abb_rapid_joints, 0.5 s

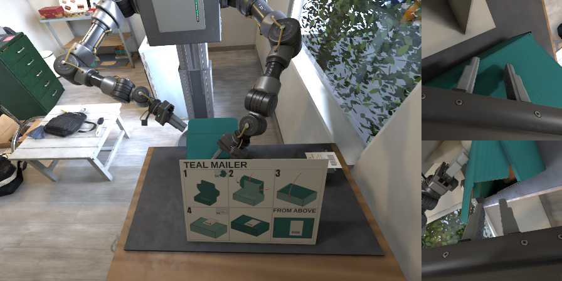R joints 61 34 -96 107 -11 -20 -22, 514 0 164, 37 77 -52, -25 -46 -85, 24. L joints 79 24 -116 60 -24 25 -76, 674 148 113, 18 -60 -78, -61 -69 39, 40. Torso joints 829. Base. Camera 1108 172 731, -67 -7 -74, -2 100 -7
T_ROB_R: MoveAbsJ [60.9,33.6,-96.0,106.9,-10.6,-19.6,-21.9], vmax, fine, tool0;
T_ROB_R: g_MoveTo 24.3;
T_ROB_L: MoveAbsJ [79.4,24.3,-115.5,60.1,-24.2,24.8,-75.6], vmax, fine, tool0;
T_ROB_L: g_MoveTo 40.2;
Set_torso [828.7];
Set_base [0.0,0.0,0.0];

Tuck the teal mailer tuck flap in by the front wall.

T_ROB_R: MoveAbsJ [54.8,36.1,-91.1,99.1,-5.0,6.2,-14.5], vmax, fine, tool0;
T_ROB_L: MoveAbsJ [79.2,24.1,-115.8,60.1,-24.5,24.8,-75.7], vmax, fine, tool0;
